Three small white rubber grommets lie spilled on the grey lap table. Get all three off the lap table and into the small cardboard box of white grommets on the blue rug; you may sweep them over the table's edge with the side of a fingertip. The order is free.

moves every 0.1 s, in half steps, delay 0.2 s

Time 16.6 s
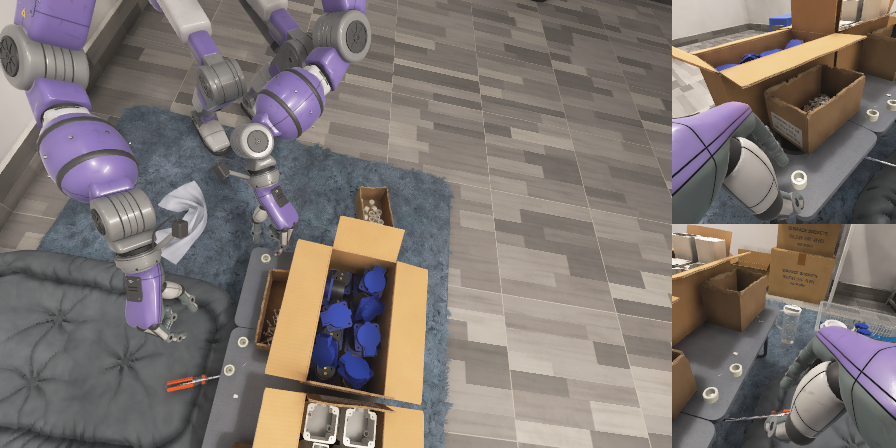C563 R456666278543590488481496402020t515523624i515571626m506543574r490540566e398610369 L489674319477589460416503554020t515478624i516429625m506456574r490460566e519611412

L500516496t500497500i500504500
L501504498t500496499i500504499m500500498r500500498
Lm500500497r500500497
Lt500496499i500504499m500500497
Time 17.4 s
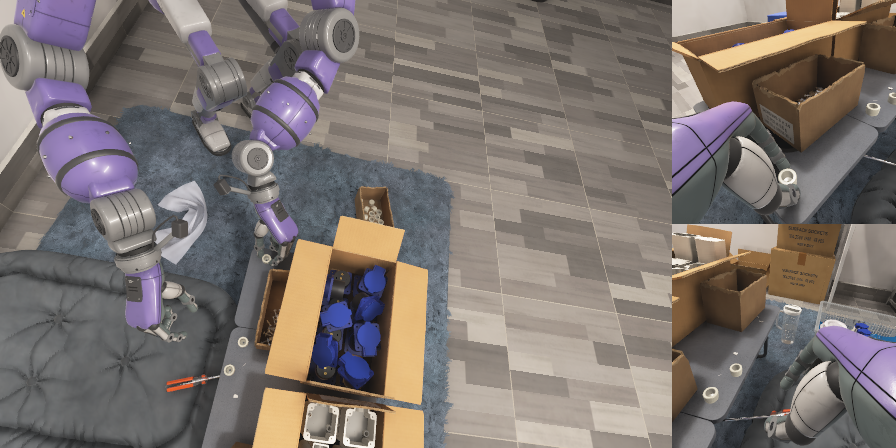C563 R456666278543590488481496402020t515523624i515571626m506543574r490540566e398610369 L489679315477589460416503554007t515469624i515438625m507456571r490460562e514609409

L502498501
L508484508
L518470519501500498500e548508516
L540468539503504497500e576514530
L559474555508508497500e596512545
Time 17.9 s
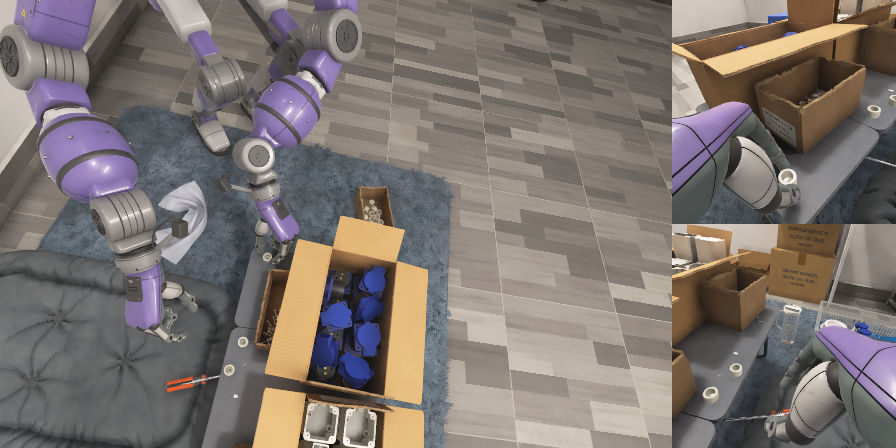C563 R456666278543590488481496402020t515523624i515571626m506543574r490540566e398610369 L490677316477589460416503554007t515469624i515438625m507456568r490459561e515610410

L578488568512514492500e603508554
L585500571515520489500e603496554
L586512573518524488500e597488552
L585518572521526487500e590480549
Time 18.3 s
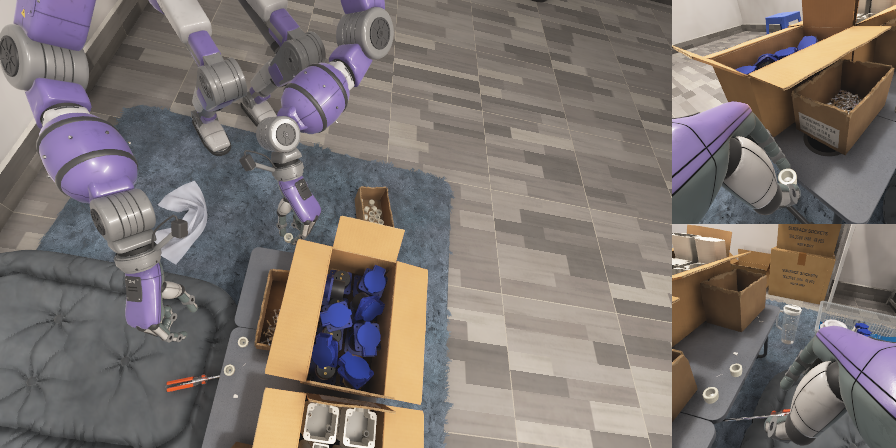C563 R456666278543590488481496402020t515523624i515571626m506543574r490540566e398610369 L502673328479592467420504560007t515469624i515438625m507456568r490459561e533612418

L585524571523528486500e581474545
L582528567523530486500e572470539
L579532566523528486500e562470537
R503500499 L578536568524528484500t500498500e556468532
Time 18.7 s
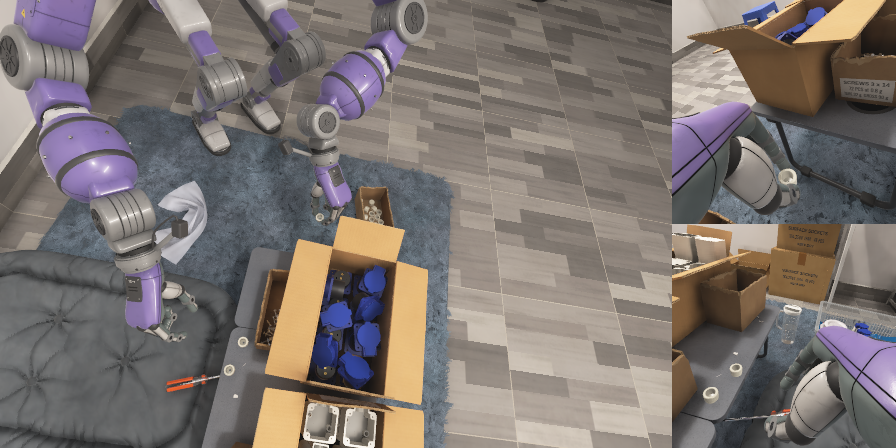C563 R456666278543590488481496402020t515523624i515571626m506543574r490540566e398610369 L520677343484597484433501574007t515469624i515439625m507456568r490459561e551608428

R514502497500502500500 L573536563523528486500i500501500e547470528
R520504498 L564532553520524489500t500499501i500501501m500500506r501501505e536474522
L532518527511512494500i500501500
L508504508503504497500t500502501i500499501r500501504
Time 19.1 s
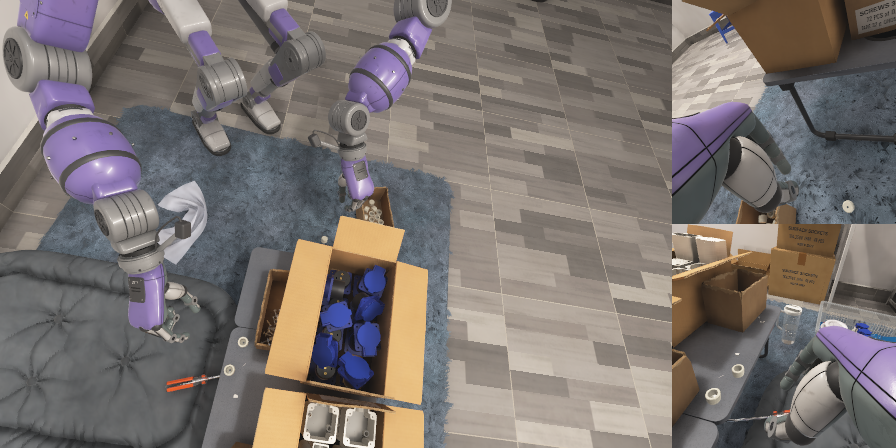C563 R458666278543590488480496402020t515523624i515571626m506543574r490540566e399611369 L536684358493600502449494586002t515466624i516441625m507456568r490459561e563602435

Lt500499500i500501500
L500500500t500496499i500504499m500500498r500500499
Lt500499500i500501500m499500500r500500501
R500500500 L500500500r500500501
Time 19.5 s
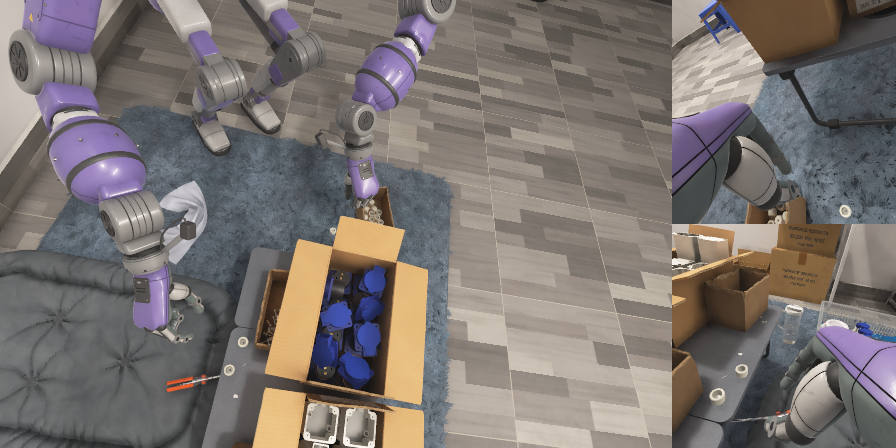C563 R459667278543590488480496402020t515523624i515571626m506543574r490540566e400612369 L538685360495600506452493588002t515466624i516442625m507456574r490460566e565601436

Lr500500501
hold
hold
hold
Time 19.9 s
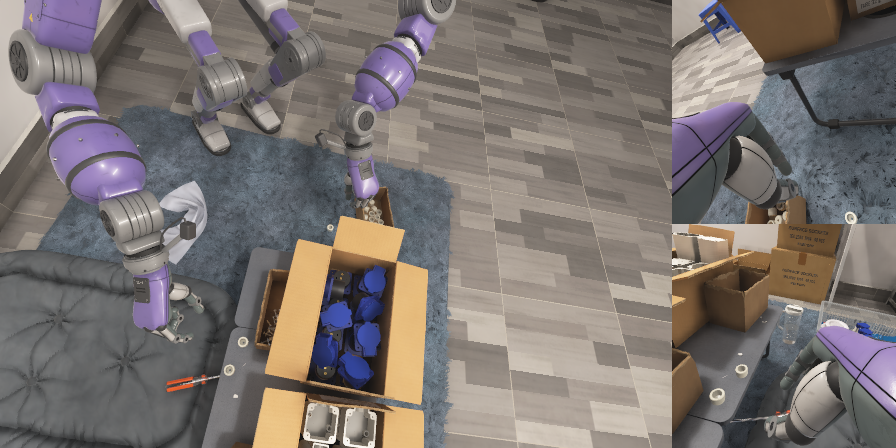C563 R459667278543590488480496402020t515523624i515571626m506543574r490540566e400612369 L538685360495600506452493587001t515465624i516442625m506456574r490460566e565601436

Lt500503501i500496501m500500502
Lt499520503i499476501m500495515r500500506
Lt499542499i499450494m498470536r498489531
Lt500553489i500438482m497441536r496448547
Lt502547483i506459484m499429518r496419532
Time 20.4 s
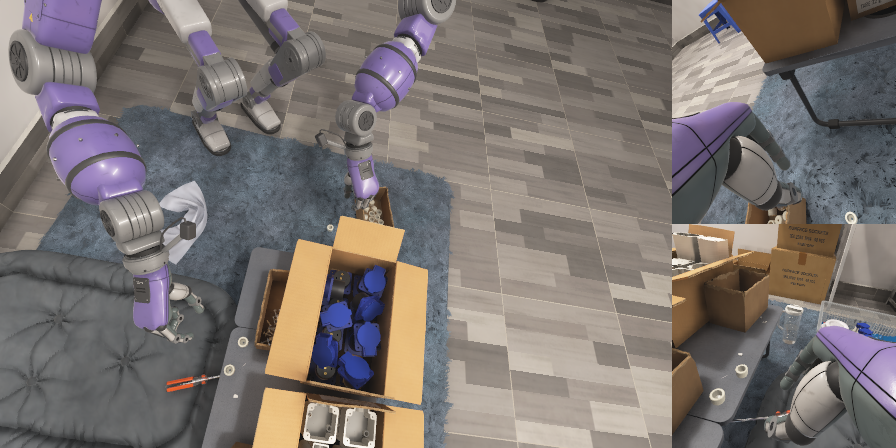C563 R459667278543590488480496402020t515523624i515571626m506543574r490540566e400612369 L538685360495600506452493587022t515477627i515427627m506454585r490460571e565601436

Lt500529485m501443497r498425504
Lt500515488i504493495m501470492r502459489
Li501494496r502486493
Lr501495497
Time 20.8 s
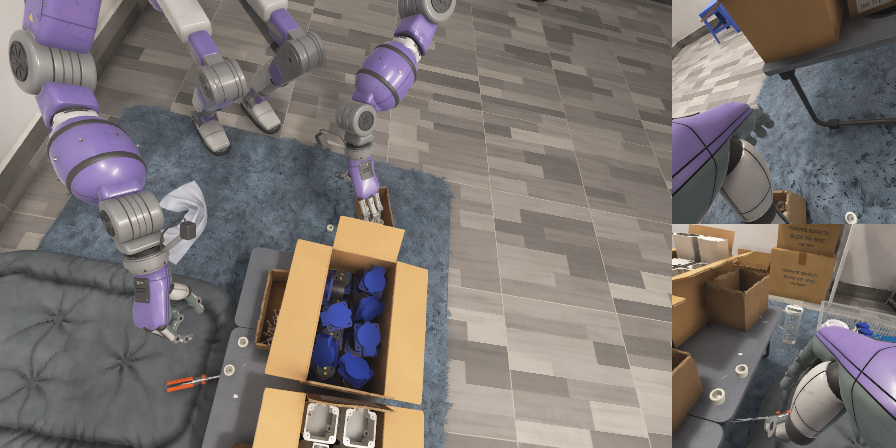C563 R459667278543590488480496402020t515523624i515571626m506543574r490540566e400612369 L538685360495600506452493587096t515532611i520375611m504376611r486378610e565601436

L496508505502504501500t500501499
L490522513504508502500
L482542523508512501500
L473560532512518503500
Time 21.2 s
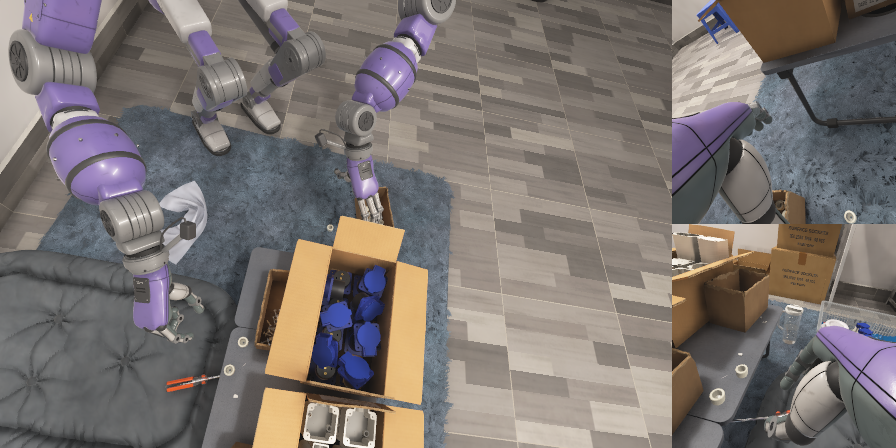C563 R459667278543590488480496402020t515523624i515571626m506543574r490540566e400612369 L538686360494600506454492588096t516536606i521370607m504370608r487369605e565601436

L468574539516522504500
L467580542516524504500e474518485
L466588544516524504500
L474590541514520504500
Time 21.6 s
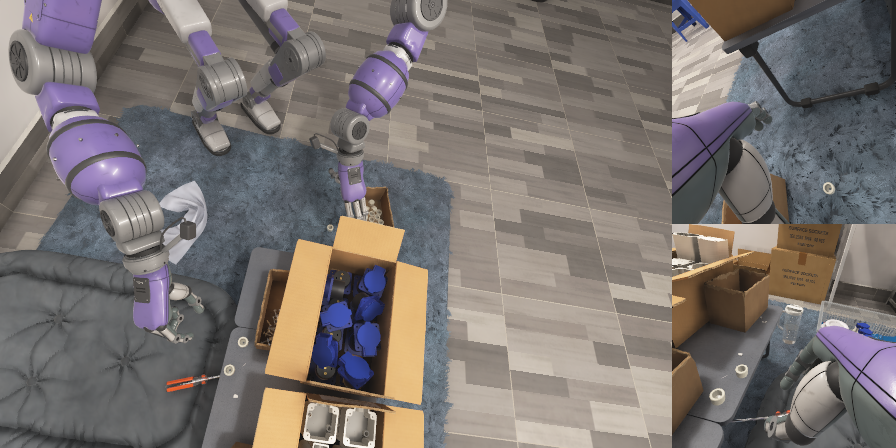C563 R459667278542590488480496402020t515523624i515571626m506543574r490540566e400612369 L532699368494598516466483592096t516536606i521370607m504370608r487369605e561604436

L483588534510514502500
L493584527
L501566518500502500500
L503548514
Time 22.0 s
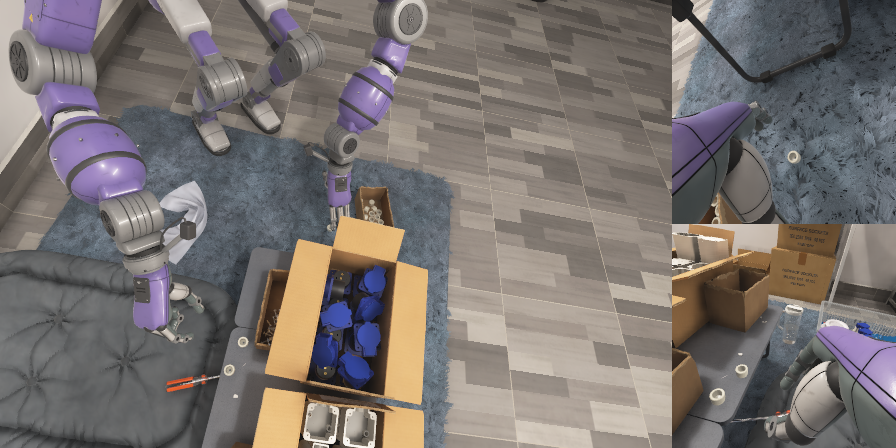C563 R459667278543590488480496402020t515523624i515571626m506543574r490540566e400612369 L528717376494597525478474594096t516536606i521370607m504370608r487369605e553610432

L501528507
L501512503
L500502500500500500500
hold
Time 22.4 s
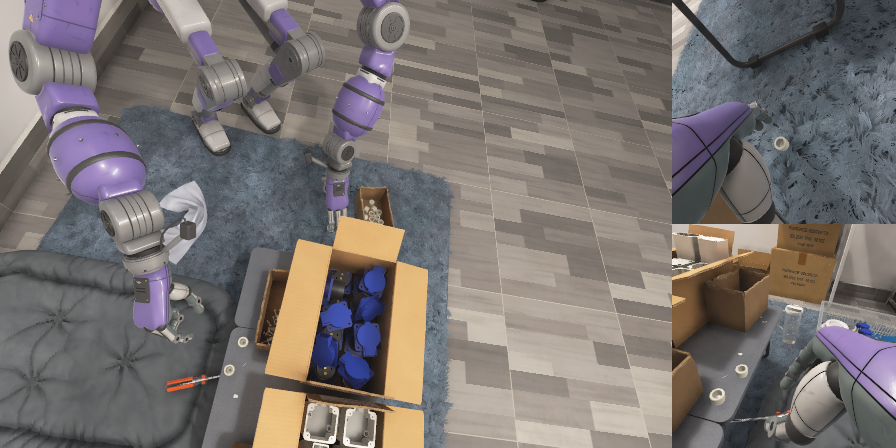C563 R459667278543590488480496402020t515523624i515571626m506543574r490540566e400612369 L528726378494597525479474594096t516536606i521370607m504370608r487369605e544614432

hold
L500504500
L500520500
L497538501
L497542501
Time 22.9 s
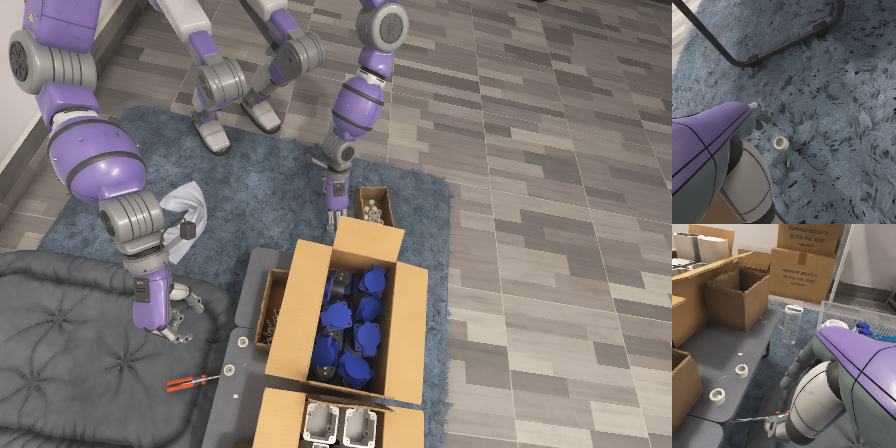C563 R459667278543590488480496402020t515523624i515571626m506543574r490540566e400612369 L528727378494597525479474594096t516536606i521370607m504370608r487369605e544615432

L499536502
L500518504
L498506510
L499500513502500501500
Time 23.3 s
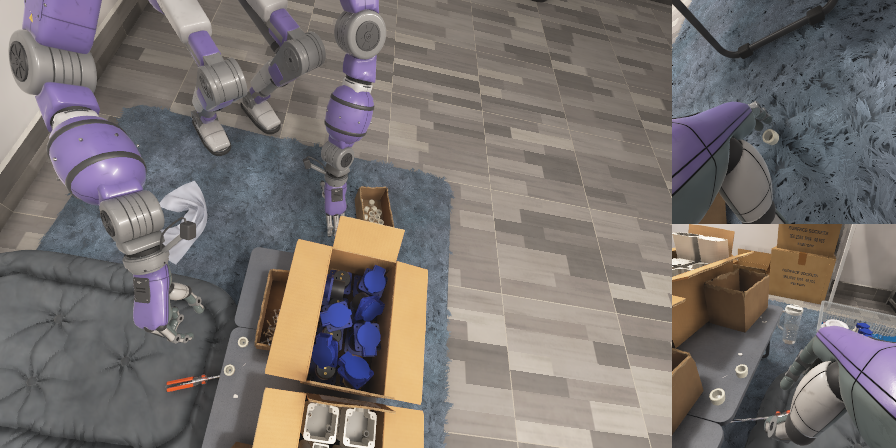C563 R459667278542590488480496402020t515523624i515571626m506543574r490540566e400612369 L528735379494597526479474594096t516536606i521370607m504370608r487369605e532617427

L498498514
L496498516503500499500
L495498517503500499500e518496508
L496498516502500501500e517496505
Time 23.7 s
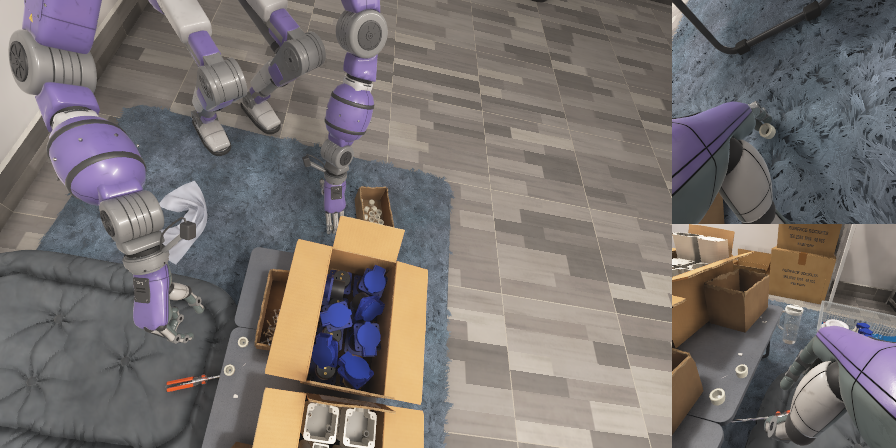C563 R459667278543590488480496402020t515523624i515571626m507543574r490540566e400612369 L527735381494596526479473594096t516536606i521370607m504370608r487369605e533618429

L498498514504500502500e517494507
L497498516
L496498516
L497498518502500501500
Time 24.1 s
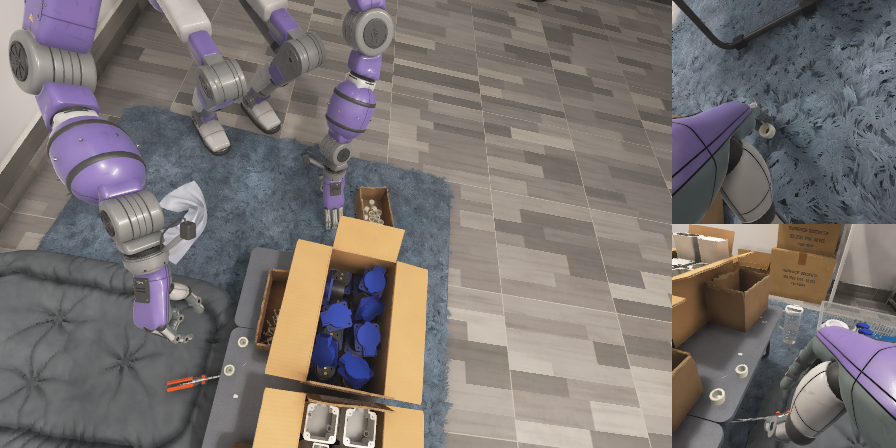C563 R459667278543590488480496402020t515523624i515571626m506543574r490540566e400612369 L526734385494596528479471593096t516536606i521370607m504370608r487369605e536617431

L495498517504500502500
L496498516
L497498516504500502500
L497498516504500502500
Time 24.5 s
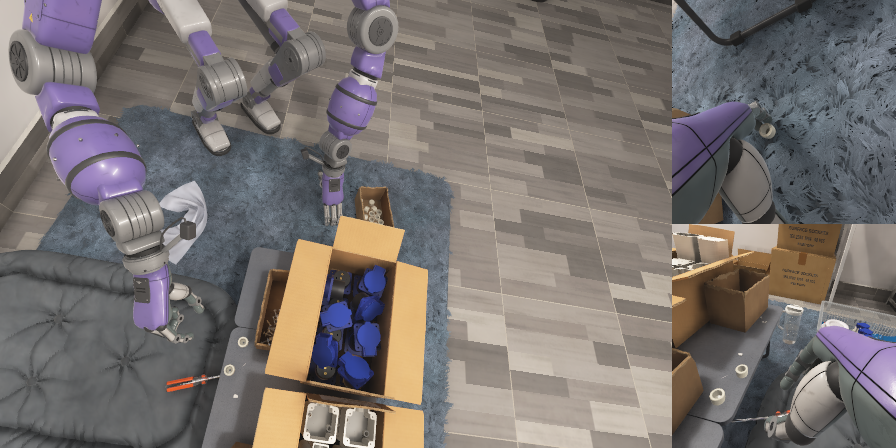C563 R459667278543590488480496402020t515523624i515571626m506543574r490540566e400612369 L525734388493595530479469593096t516536606i521370607m504370608r487369605e539617433

L496498516504500500500
L495498517504500500500
L497498516504500502500
L498498514504500502500
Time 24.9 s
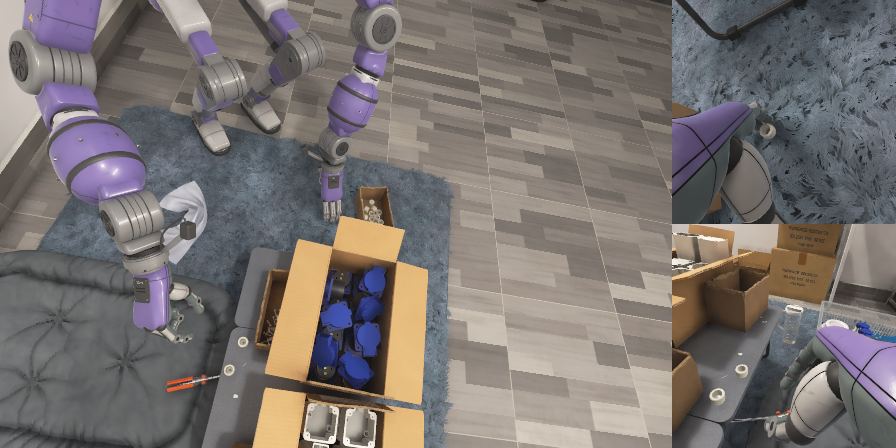C563 R459667278543590488480496402020t515523624i515571626m506543574r490540566e400612369 L525733392493594532479467592096t516536606i521370607m504370608r487369605e541617435

L497498516504502502500
L496498516504502502500
L497498516504500500500
L496496516
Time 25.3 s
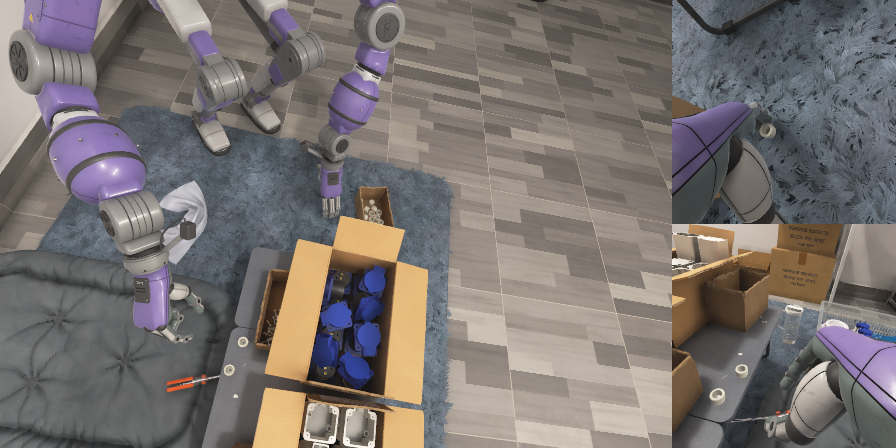C563 R459667278543590488480496402020t515523624i515571626m506543574r490540566e400612369 L524733395492593535480464591096t516536606i521370607m504370608r487369605e543617437

L496496516504500502500
L496498516504500502500
L498498514504500502500
L496498516504500502500
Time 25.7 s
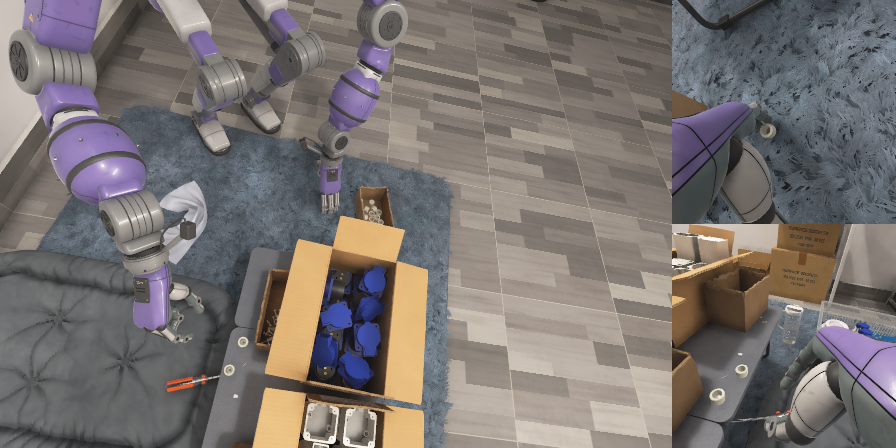C563 R459667278543590488480496402020t515523624i515571626m506543574r490540566e400612369 L523732398492592537480462590096t516536606i521370607m504370608r487369605e545616439

L497496512504500502500
L498486506500500500500
L502476496496500498500e525488508
L506472490487500499500
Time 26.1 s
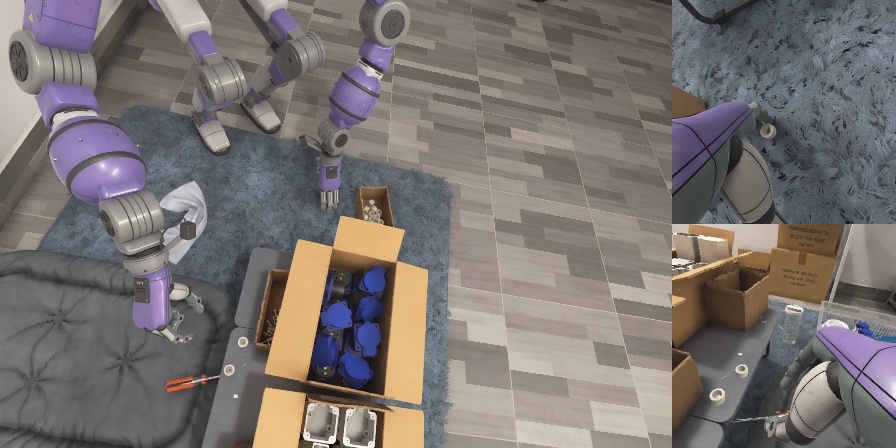C563 R459667278543590488480496402020t515523624i515571626m506543574r490540566e400612369 L523731401491592539480460589096t516536606i521370607m504370608r487369605e546616440

L511476485480498500500
L515484480473498502500
L516492477469498502500
L517496479467498501500
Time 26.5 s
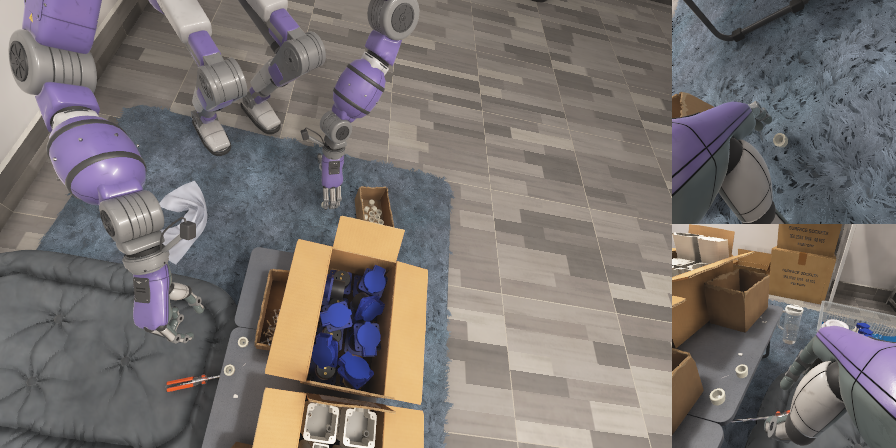C563 R459667278543590488480496402020t515523624i515571626m506543574r490540566e400612369 L524726398491595529479469593096t516536606i521370607m504370608r487369605e551614444

L517496479467498501500
L515498480470498500500
L515498485474498500500
L510500491480498500500
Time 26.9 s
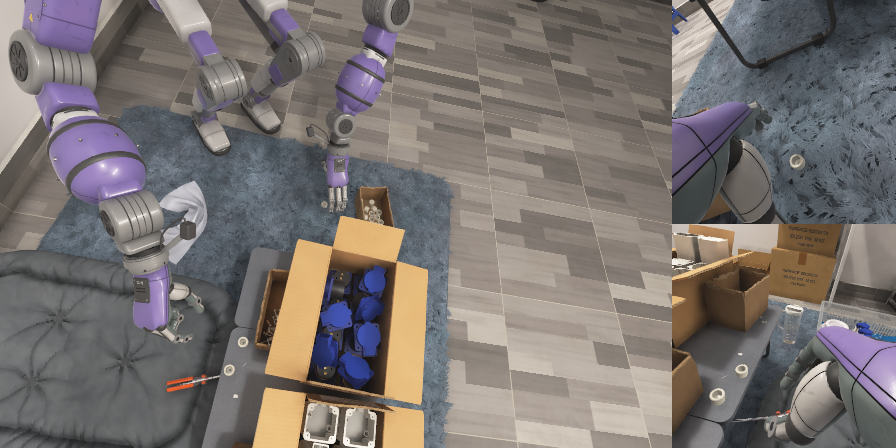C563 R459667278543590488480496402020t515523624i515571626m506543574r490540566e400612369 L528725392490599507479491597096t516536606i521370607m504370608r487369605e549617454

L507500494485500500500
L502500496
hold
hold
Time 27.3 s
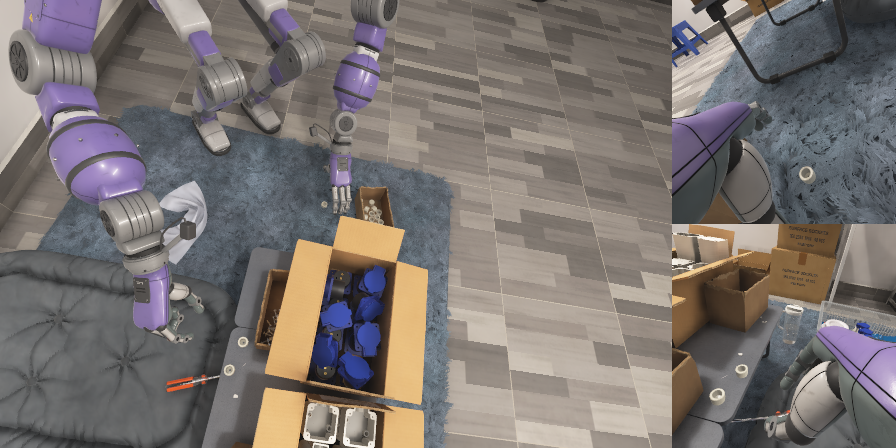C563 R459667278543590488480496402020t515523624i515571626m506543574r490540566e400612369 L530725390490599495478503598096t516536606i521370607m504370608r487369605e543620461

L500500500
hold
Lt499498502i499503503m500507503r500502501
Lt503492508i498508508m500539507r499520508
Lt498485512i496520514m501572490r500567502
Lt499482513i496518512m502571466r502580476
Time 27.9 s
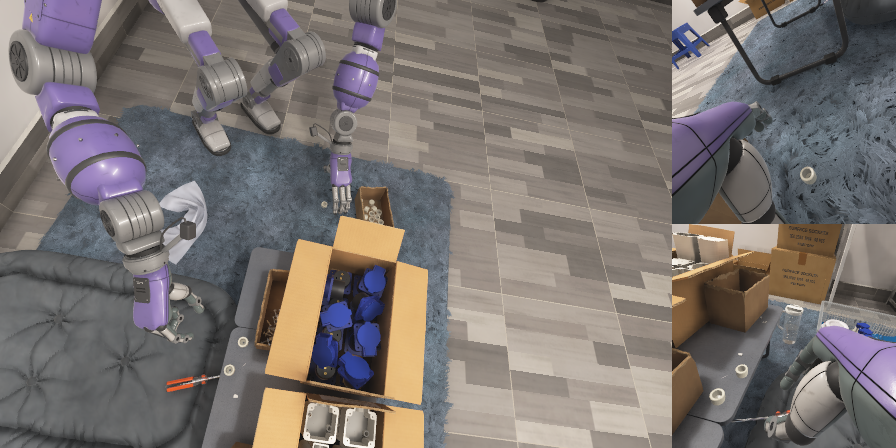C563 R459667278543590488480496402020t515523624i515571626m506543574r490540566e400612369 L530725390490599494478504598096t515535608i520372609m504375610r487371606e542620462

Lt498485509i497515508m502543461r503560453
Lt502491504m501515476
Lt500496502r501505482
hold
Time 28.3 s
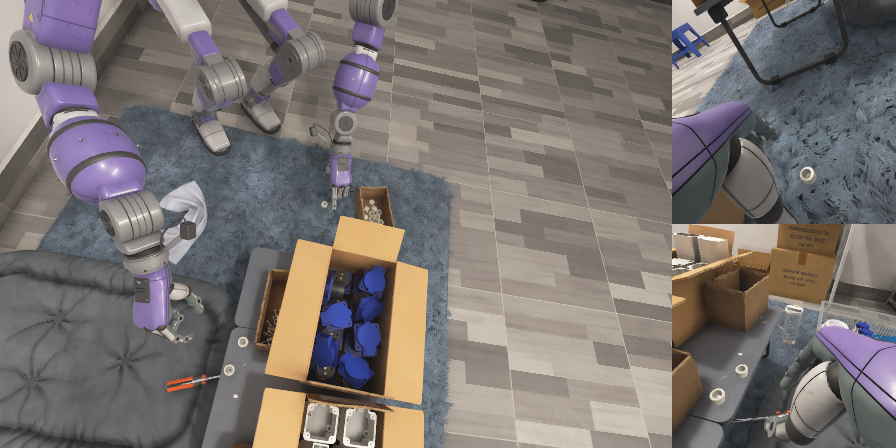C563 R459667278543590488480496402020t515523624i515571626m506543574r490540566e400612369 L530725390490599494478504598076t515515622i516392623m506455579r489458576e542620462

Lt500491502i500503501
L499504497t500486502i499508502
L498508495t500484501i499513502
L496510494t500489500i500515501
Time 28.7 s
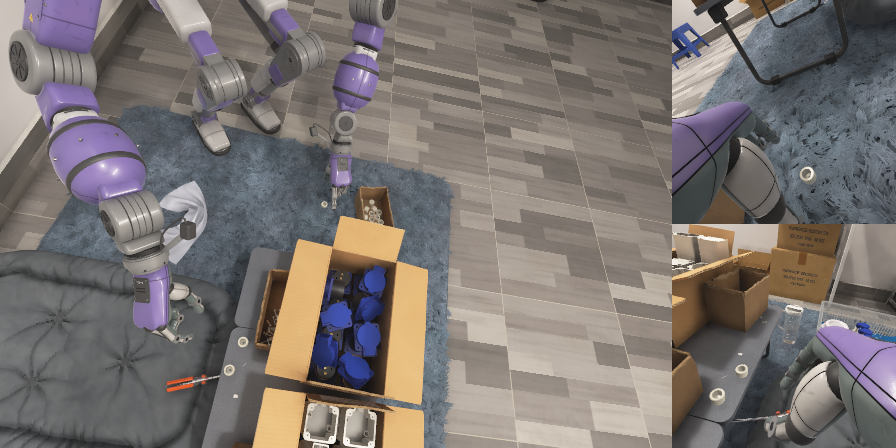C563 R459667278543590488480496402020t515523624i515571626m506543574r490540566e400612369 L530725390490599494478504598067t515508624i515396624m506457575r490459567e542620462

L497510497t500490500i500511500
L495508496t500488500i500510500
L498508495t500486500i500511500
L499508493t500489500i500511500
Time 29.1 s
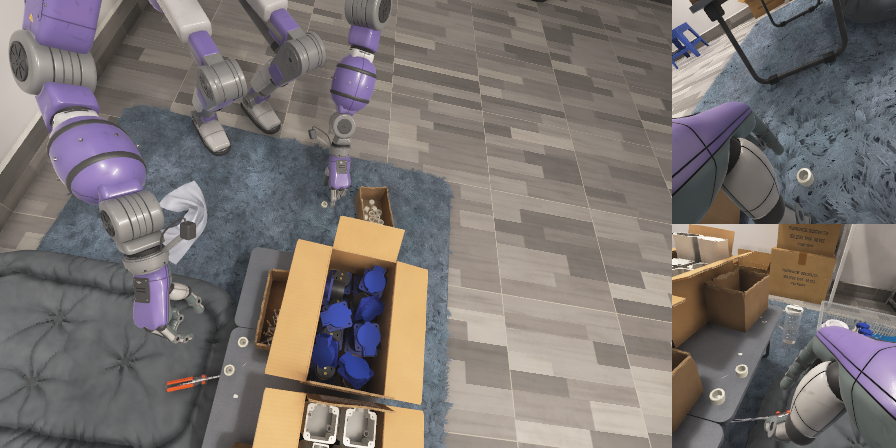C563 R459667278543590488480496402020t515523624i515571626m506543574r490540566e400612369 L529727389490599494478504598042t515491625i515413626m506457575r490459567e539622460

L496510494t500497500i500511500e488504486
L498510495t500498500i500506500
L499510493t500501500i500502500
L498510495t500496499i500506499m500499498r500500498
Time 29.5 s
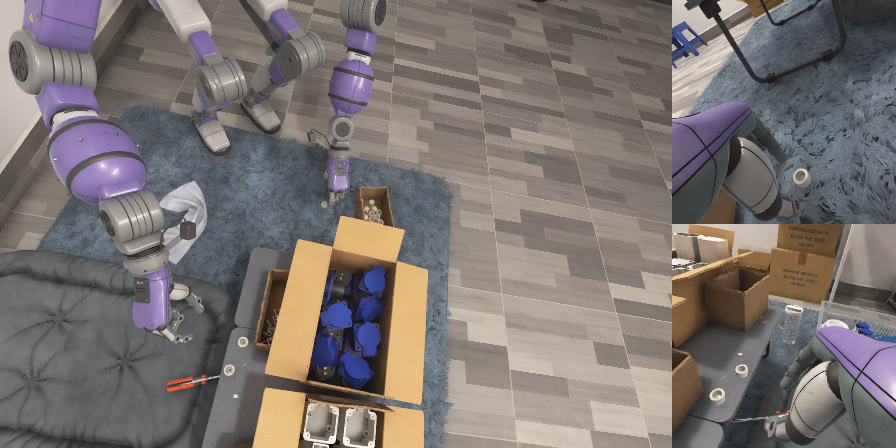C563 R459667278543590488480496402020t515523624i515571626m506543574r490540566e400612369 L529729388490599494479504598024t515480625i515426626m506457575r490459567e537623459

L496510494t500498500i500502500m500499500r500500499
L496508494t500497499i500504499m501500500
L497508492t500499500i500499500m500500501
L502506486498500499500t500501500r500500501e450510490
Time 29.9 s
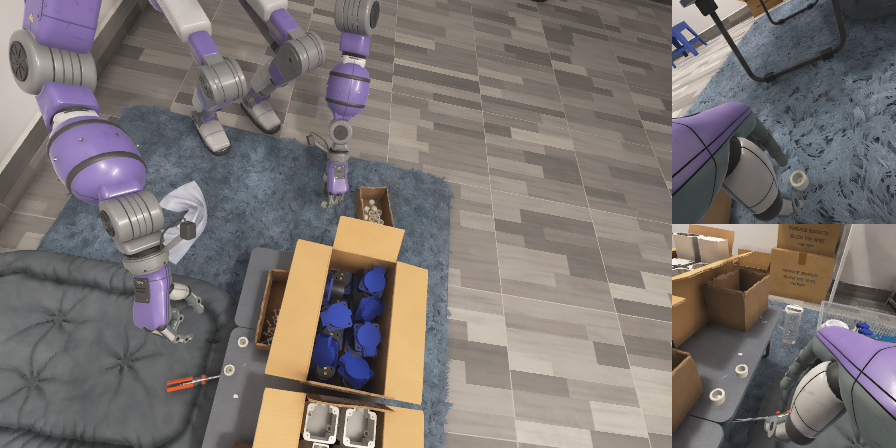C563 R459667278543590488480496402020t515523624i515571626m506543574r490540566e400612369 L528731386490599494478504598020t515478624i515430626m506456574r490459565e533624456

L500512494t500501500e427514487
L499520508503500499500e436510482
L497518507e457504478
L497508501500498500500e485500485
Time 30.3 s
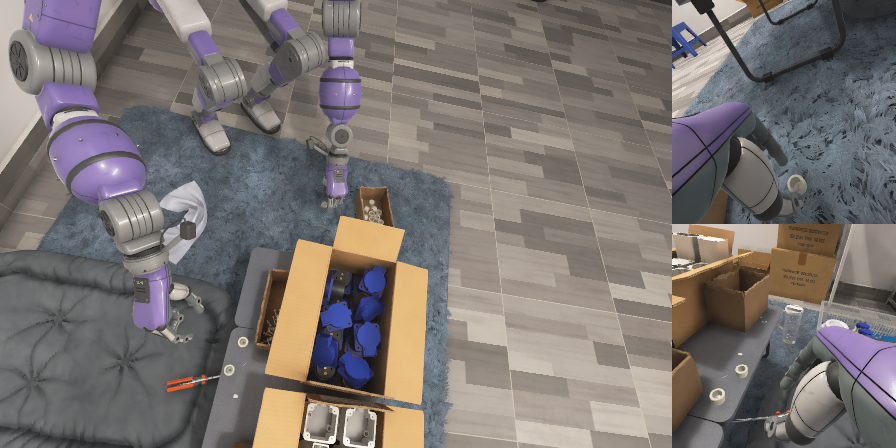C563 R459667278543590488480496402020t515523624i515571626m506543574r490540566e400612369 L528733385490599494479504598020t515478624i515429625m506456574r490459566e523626454

Le504498495
hold
Le515498500
hold
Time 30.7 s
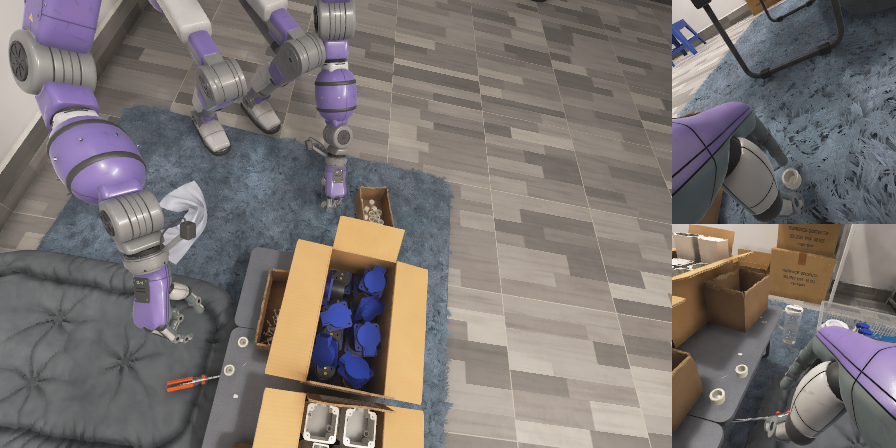C563 R459666278543590488480496402020t515523624i515571626m506543574r490540566e400612369 L527735385490599494478504597020t515478624i515429625m506456574r490459566e519626451

hold
L500500500e511500500
Le513500501
hold
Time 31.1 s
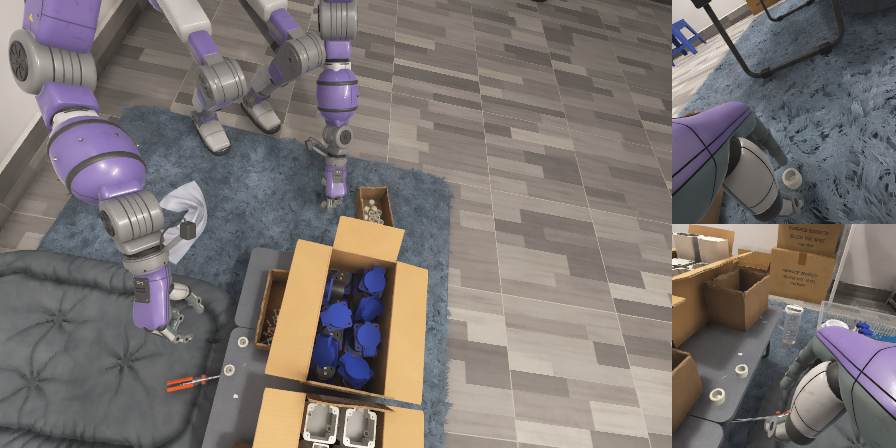C563 R459667278543590488480496402020t515523624i515571626m506543574r490540566e400612369 L527735385490599494478504597020t515478624i515429625m506456574r490459566e521626451

Lt500499500i500501500
L500506500t500493500i500507500
L499510497t500489500i500512500e497498475
L496508498t500489500
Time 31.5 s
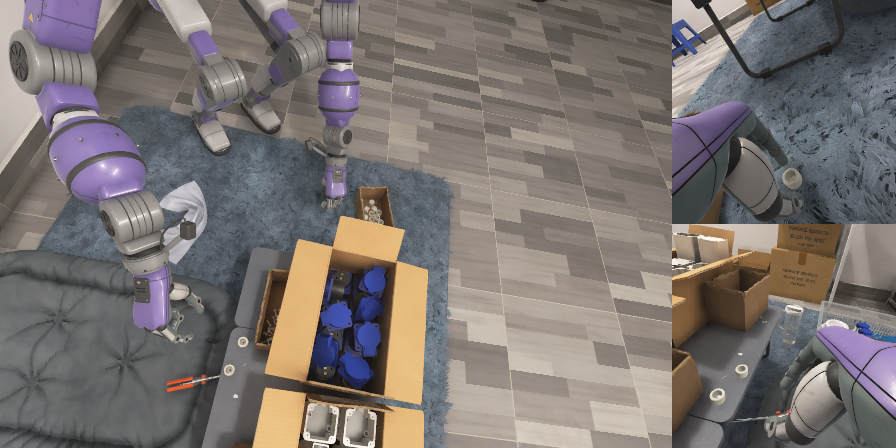C563 R459667278543590488480496402020t515523624i515571626m506543574r490540566e400612369 L528735386490599494478504597019t515477624i515430625m506456574r490459566e522626451

Lt500498500i500504499r500500499
L499502502t500498499i500503498m500500497r500500497
Lt501496499i501506499
Lt501495499m500500497r500500497
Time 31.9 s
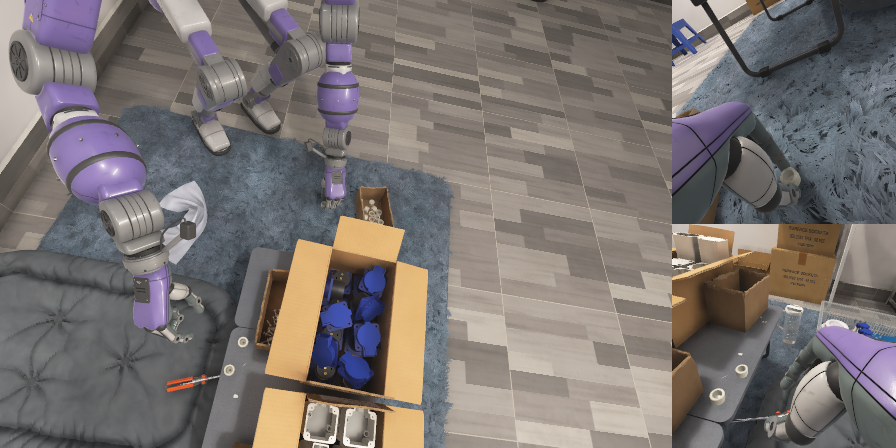C563 R459667278543590488480496402020t515523624i515571626m506543574r490540566e400612369 L527736385490599494478504597007t515470624i515438625m506456574r490459566e522626448

L500500500m500500497r500500497
Lm500500497
Lr500499499
L500500500
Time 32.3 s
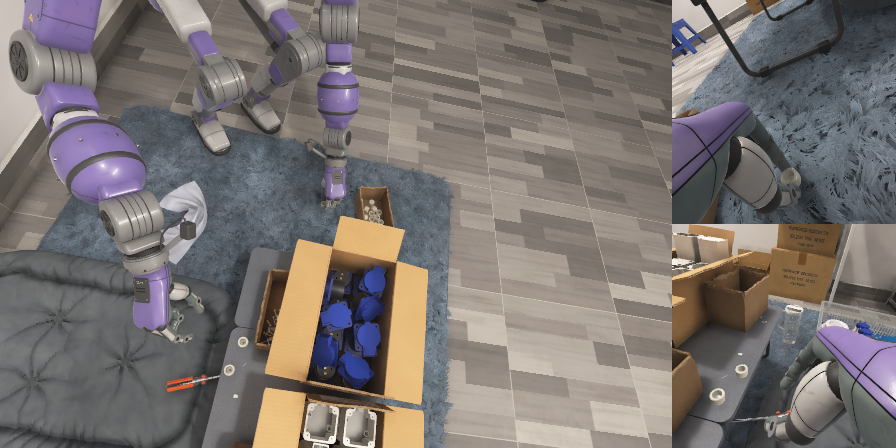C563 R459667278543590488480496402020t515523624i515571626m506543574r490540566e400612369 L527736385490599494478504597007t515469624i516439626m506456570r490459562e522625448

L504488500
L507470499
L514446497503500499500
L519428495503500497500
L530418495509500493500
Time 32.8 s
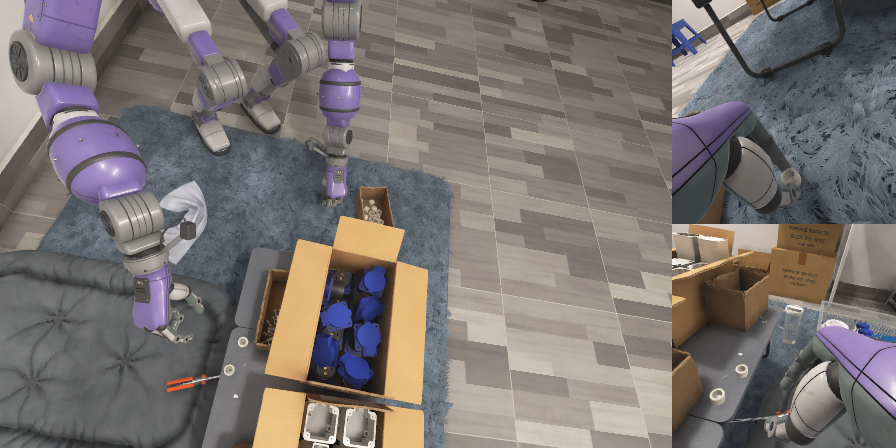C563 R459667278543590488480496402020t515523624i515571626m506543574r490540566e400612369 L528733385490599494478504597007t515469624i516439626m506456569r490458561e524626453

L541414491515500489500
R510502498 L555416488521500485500
R523506497 L566424487524500484500
R535508495 L579438483524500484500e570462469
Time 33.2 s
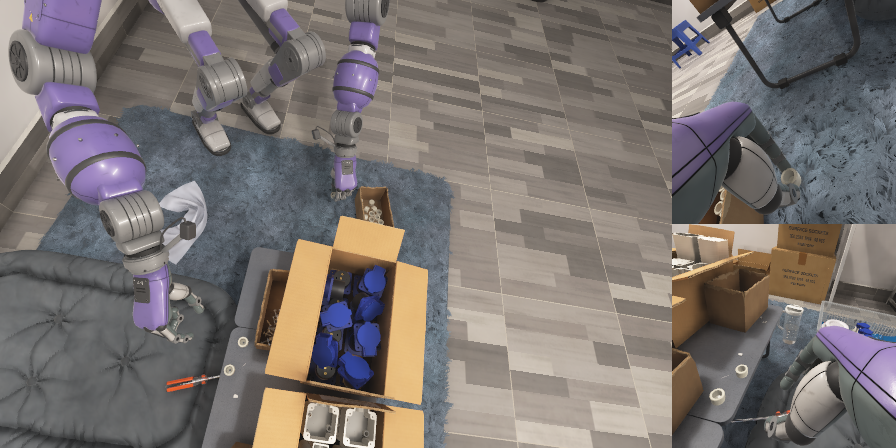C563 R459667278543590488480496402020t515523624i515571626m506543574r490540566e400612369 L534717384495600500478498597007t515469624i516439626m506456568r490458561e541621464

R540508493 L589454479524500484500
R544508493 L589478479521498485500
R542510494 L575506482515498489500
R536508496500498500500 L550524489
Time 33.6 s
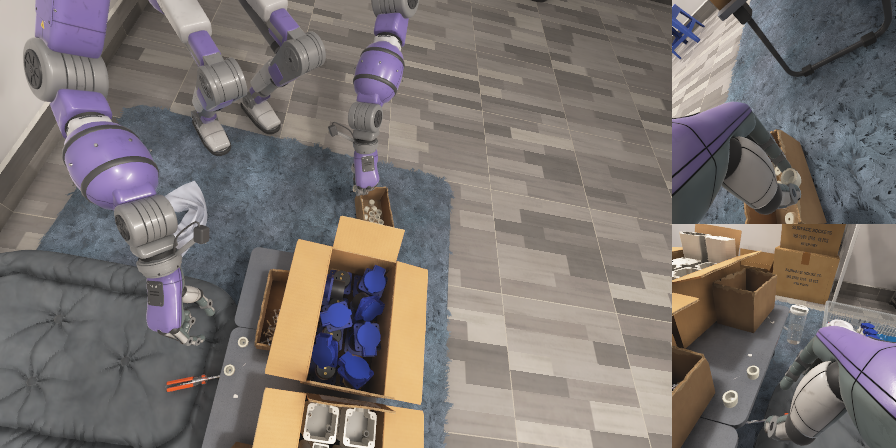C563 R465668277543590488480496402020t515523624i515571626m506543574r490540566e406614367 L550704382507598517476485596007t515469624i516439626m506456568r490458561e555613460

R530506495 L528530495503500497500
R517504496 L510520498
R507502499 L503508497
hold
